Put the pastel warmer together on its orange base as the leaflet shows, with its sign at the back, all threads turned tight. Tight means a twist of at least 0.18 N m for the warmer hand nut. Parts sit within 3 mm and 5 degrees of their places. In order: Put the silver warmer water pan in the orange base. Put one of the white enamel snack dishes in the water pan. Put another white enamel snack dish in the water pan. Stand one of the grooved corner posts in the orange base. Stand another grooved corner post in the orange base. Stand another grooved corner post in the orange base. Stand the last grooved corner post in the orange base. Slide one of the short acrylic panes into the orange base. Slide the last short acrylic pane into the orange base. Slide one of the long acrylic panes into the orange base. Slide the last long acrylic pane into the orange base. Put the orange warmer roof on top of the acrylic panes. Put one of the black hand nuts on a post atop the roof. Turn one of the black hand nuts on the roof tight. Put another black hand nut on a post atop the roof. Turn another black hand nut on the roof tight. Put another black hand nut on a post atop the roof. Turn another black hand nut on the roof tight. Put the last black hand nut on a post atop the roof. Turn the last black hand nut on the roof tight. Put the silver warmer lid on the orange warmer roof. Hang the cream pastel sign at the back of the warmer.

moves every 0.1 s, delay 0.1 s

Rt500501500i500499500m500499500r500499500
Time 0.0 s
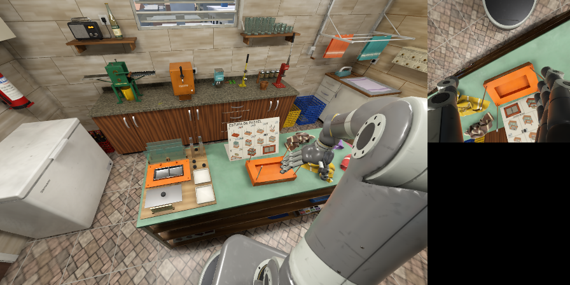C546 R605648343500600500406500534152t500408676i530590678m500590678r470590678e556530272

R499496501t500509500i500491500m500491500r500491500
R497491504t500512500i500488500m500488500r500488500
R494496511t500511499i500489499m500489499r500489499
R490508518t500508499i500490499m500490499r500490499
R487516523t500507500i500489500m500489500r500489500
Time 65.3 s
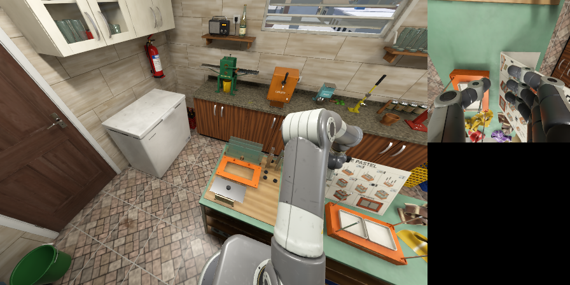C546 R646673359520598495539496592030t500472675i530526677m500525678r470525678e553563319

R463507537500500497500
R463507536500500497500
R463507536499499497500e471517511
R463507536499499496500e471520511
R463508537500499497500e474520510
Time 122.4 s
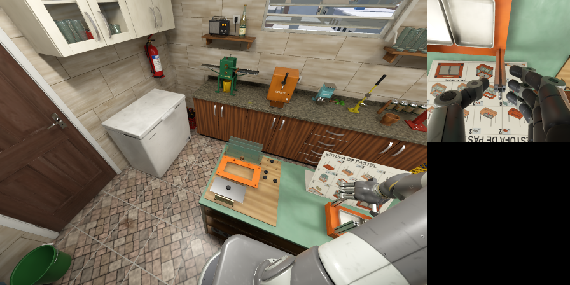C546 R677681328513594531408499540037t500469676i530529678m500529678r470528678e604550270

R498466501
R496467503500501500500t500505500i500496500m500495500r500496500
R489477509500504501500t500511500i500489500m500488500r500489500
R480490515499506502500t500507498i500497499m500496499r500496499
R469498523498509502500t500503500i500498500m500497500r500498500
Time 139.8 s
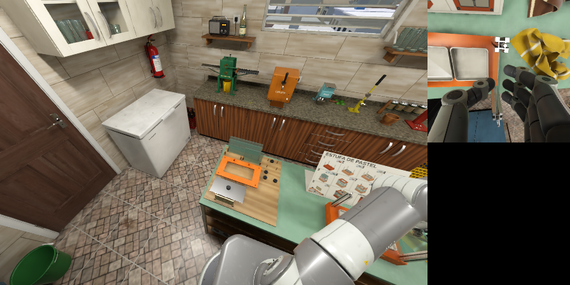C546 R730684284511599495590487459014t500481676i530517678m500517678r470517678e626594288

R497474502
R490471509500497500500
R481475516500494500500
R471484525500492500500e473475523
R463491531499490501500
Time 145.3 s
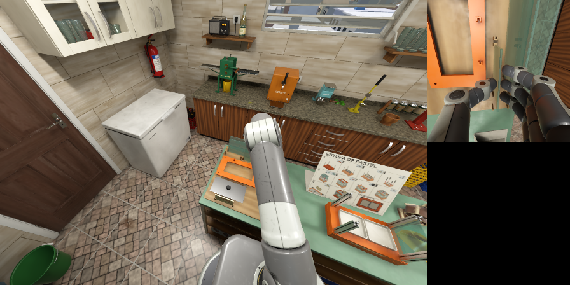C546 R571694416506599514536485592004t500485676i530513678m500512678r470513678e535577327

Rt500505500i500496500m500495500r500495500
Rt500500499i500495500m500499500r500500499
Rt500502499i500499500m500498499r500498499
Rt500512495i500496498m500493497r500494497
Rt500522490i500491496m500489495r500489496
Rt500528485i500487494m500485493r500485494
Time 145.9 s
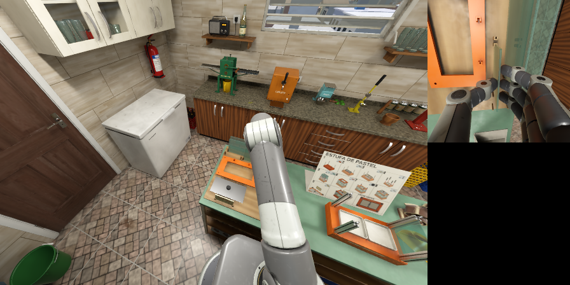C546 R571694416506599514537485592000t500488676i530510678m500510678r470510678e535577327

Ri500487494
Ri500486494m500485493
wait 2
R500486500
R501472500
R503466497500498500500
R507468492500497500500
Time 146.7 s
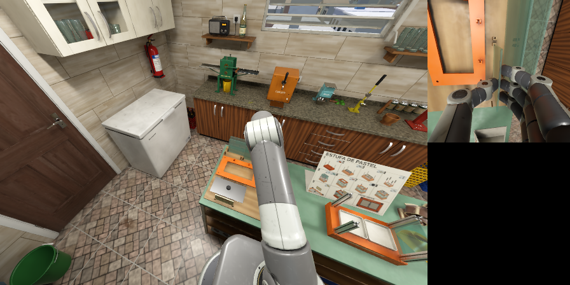C546 R572687416506599514536485592000t500489676i530510678m500510678r470510678e536572324

R517475482500493500500
R527481471500488501500
R533483464499486501500
R536482462499485500500e522474479
R535482462499484500500
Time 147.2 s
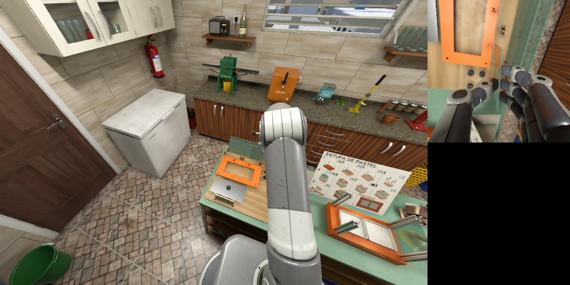C546 R584675403503599515518485597000t500489676i530510678m500510678r470510678e545557314

R534483462499484500500
R536483462499484500500
R537482462499484500500
R536482462499484500500
R535483462499485501500
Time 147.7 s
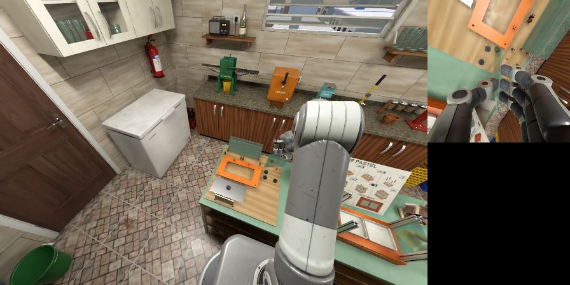C546 R604665382499599515487485598000t500489676i530510678m500510678r470510678e558545300

R536483462499485500500
R536483462499484500500
R535482462499484500500e515493483
R535482462499484500500
R535483463499484500500
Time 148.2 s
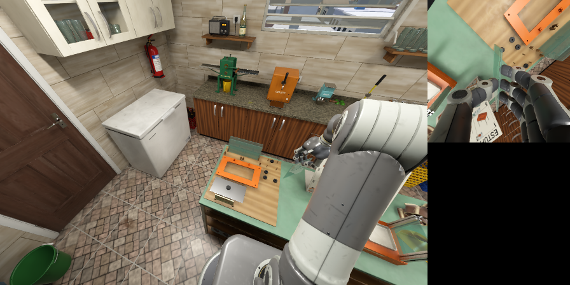C546 R623655361494599513458486590000t500489676i530510678m500510678r470510678e568539288

R536483462499485500500
R536483462499485500500
R536483463499484500500
R536483463499484500500
R536483462499484500500
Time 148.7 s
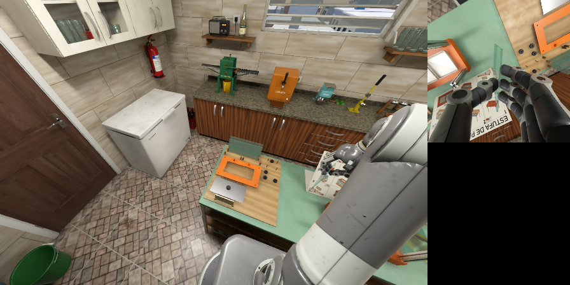C546 R643646340491599510433486573000t500489676i530510678m500510678r470510678e577538280

R535483462500484500500
R535483463500484499500
R534485464499485499500
R530488468499487500500
R524496474500489500500
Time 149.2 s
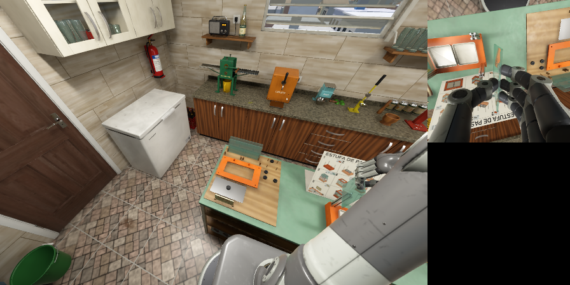C546 R662637320489599507415487550000t500489676i530510678m500510678r470510678e586539274

R518504481500492500500
R510512490499496500500
R504517496
R500512499t500525486i500486493
R500503500500500499500e498500503
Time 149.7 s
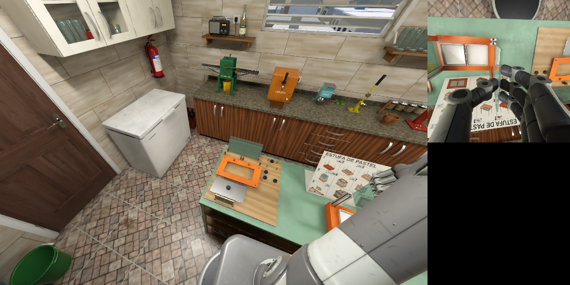C546 R669642312488599505410487541000t500489676i530510678m500510678r470510678e590542273

R499499500e497499503
hold
hold
R500502499501500500500
R500504499
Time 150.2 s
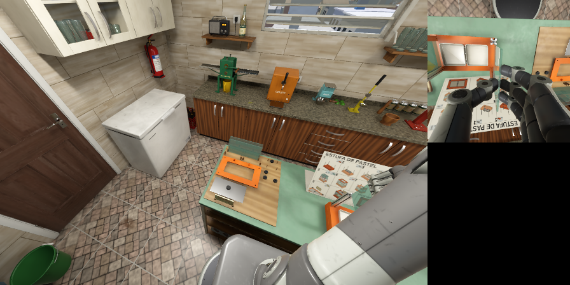C546 R669643312489599506410487541000t500489675i530510677m500510678r470510678e590542274

R500505499501500499500
R500505500
R500505500
R500505499
R500506499
